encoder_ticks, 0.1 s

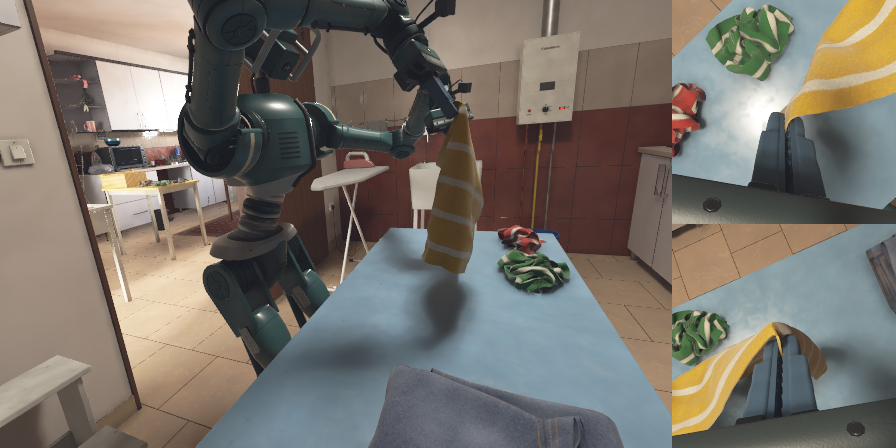R joints 127 35 -102 103 -91 86 -104, 514 -148 1200, 54 -11 -84, -17 -98 1, 2. L joints 72 38 -47 105 73 -101 1, 510 148 1107, 35 -25 -90, -80 -59 -14, 2. Torso joints 416. Base. Camera 579 -784 1172, -41 88 -25, 91 41 -8
3493,2449,888,3222,1012,3022,862,2,2873,2475,1518,3245,2879,900,2057,2,416,0,0,2048

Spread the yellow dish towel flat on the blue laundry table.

3481,2471,894,3227,1032,3013,815,0,2945,2473,1467,3230,2901,864,2026,0,416,0,0,2048
